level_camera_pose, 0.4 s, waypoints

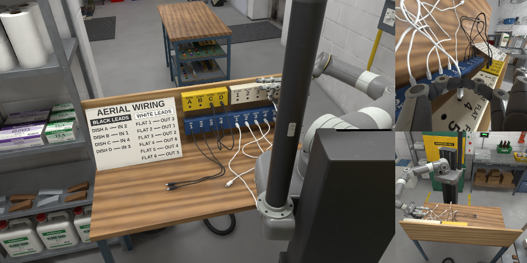R 315 720 1194, -79 60 -9, -59 -80 -10, 0, tips 0 -14 159, 30 116 164, 0 9 161, -30 119 162. Base. Camera 944, -3 59 80, 100 4 0
R579680548421560491441420490000t500500500i500500500m500500500r500500500 B500500500

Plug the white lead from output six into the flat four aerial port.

R578680551420560491441420490000t500504497m500494497r500501499
